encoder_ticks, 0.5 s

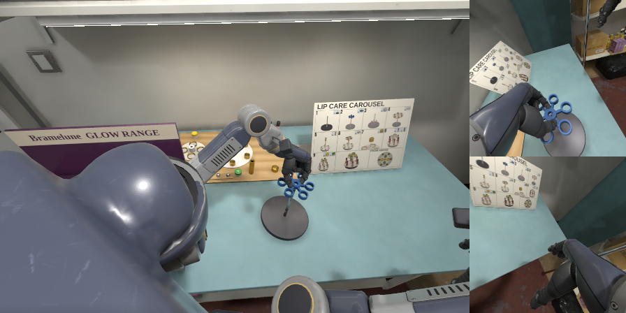R joints -59 60 56 113 -49 -98 -28, 480 -116 275, 0 0 -100, 100 0 0, 96, tips 15 -12 123, 21 106 124, 4 106 125, -13 107 122, -28 104 102. L joints 69 45 -59 108 67 -88 5, 450 225 213, -11 -32 -94, -94 34 0, 13, tips 15 -27 125, 16 -65 125, 7 -45 62, -10 -43 56, -22 -42 51. Torso joints 642. Base. Head 51 46. Camera 85 64 685, 44 54 -72, 77 -63 0
1372,2735,2682,3336,1496,928,1731,96,15,-12,123,21,106,124,4,106,125,-13,107,122,-28,104,102,2832,2557,1376,3279,2815,1050,2104,13,15,-27,125,16,-65,125,7,-45,62,-10,-43,56,-22,-42,51,642,0,0,2048,2624,2567

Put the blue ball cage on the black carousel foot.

1372,2735,2682,3336,1496,928,1731,96,15,-12,123,21,106,124,4,106,125,-13,107,122,-28,104,102,2866,2486,1335,3268,2764,1084,2041,0,16,-42,121,17,-52,122,7,-45,62,-10,-42,56,-21,-41,51,642,0,0,2048,2623,2567
